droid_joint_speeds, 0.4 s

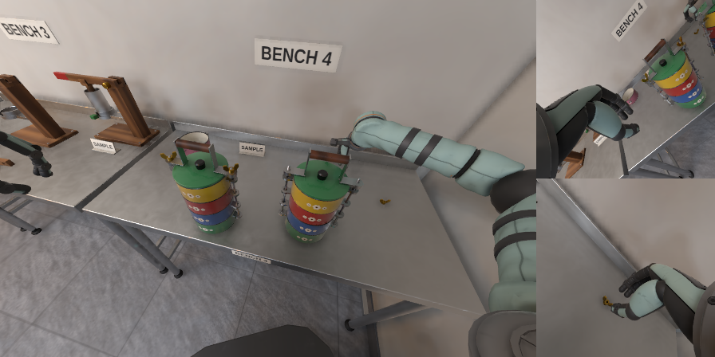R joints 66 76 -56 92 79 -79 85, 600 -394 114, -1 1 -100, 91 -42 -1, 22, tips 13 22 104, 18 57 105, 3 57 105. L joints 55 123 -26 130 127 -49 29, 414 286 320, 16 -8 -98, -89 42 -18, 18, tips 13 -24 104, 18 -54 105, 4 -54 105. Torso joints 218. Base. Camera 159 -18 523, 68 -17 -71, -21 -98 3

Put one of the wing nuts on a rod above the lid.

[-0.12, -0.22, -0.02, -0.46, -0.21, 0.37, -0.32, 0.73, 0.000, 0.000, 0.000, 0.000, 0.000, 0.000, 0.000, 0.000, 0.000, 0.00, 0.01, -0.01, 0.00, 0.00, 0.01, -0.01, 0.78, 0.000, 0.000, 0.000, 0.000, 0.000, 0.000, 0.000, 0.000, 0.000, 0.000, 0.000, 0.000, 0.000]
